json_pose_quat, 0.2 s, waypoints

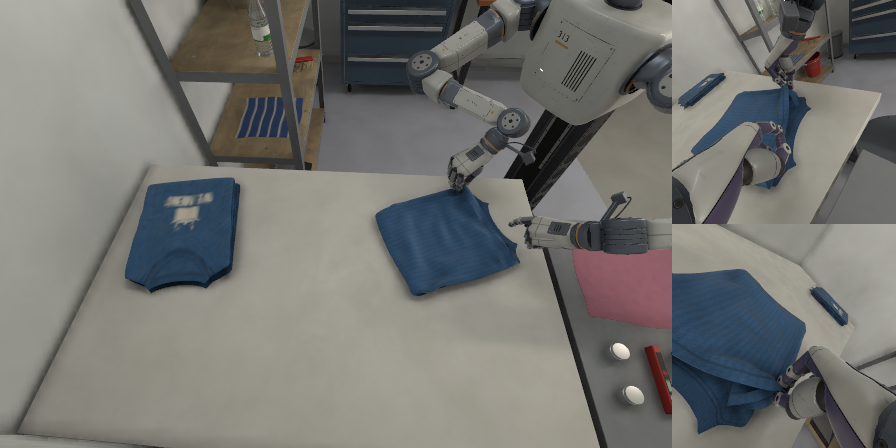R 447 51 845, 5 0 -100, 99 -12 5, 1, tips 17 36 125, 22 52 126, 8 51 126, -13 47 122, -28 49 109. L 404 294 860, -18 -10 -98, -48 88 0, 0, tips 33 -78 95, 29 -110 121, 6 -40 64, -10 -38 59, -22 -37 55. Base. Camera 1064 439 1641, -24 -48 -84, -88 48 -2
{"right": {"position": [0.447, 0.051, 0.845], "rotation": [0.016, 0.748, 0.663, 0.017], "gripper": 0.001, "thumb": [0.017, 0.036, 0.125], "index": [0.022, 0.052, 0.126], "middle": [0.008, 0.051, 0.126], "ring": [-0.013, 0.047, 0.122], "little": [-0.028, 0.049, 0.109]}, "left": {"position": [0.404, 0.294, 0.860], "rotation": [0.101, 0.248, -0.963, 0.027], "gripper": 0.000, "thumb": [0.033, -0.078, 0.095], "index": [0.029, -0.110, 0.121], "middle": [0.006, -0.040, 0.064], "ring": [-0.010, -0.038, 0.059], "little": [-0.022, -0.037, 0.055]}, "base": [0.000, 0.000, 0.000]}

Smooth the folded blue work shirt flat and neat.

{"right": {"position": [0.448, 0.057, 0.850], "rotation": [0.021, 0.745, 0.666, 0.020], "gripper": 0.000, "thumb": [0.020, 0.078, 0.102], "index": [0.018, 0.027, 0.114], "middle": [0.005, 0.038, 0.119], "little": [-0.028, 0.050, 0.109]}, "left": {"position": [0.404, 0.297, 0.860], "thumb": [0.033, -0.078, 0.094], "index": [0.029, -0.109, 0.121], "little": [-0.022, -0.037, 0.054]}}
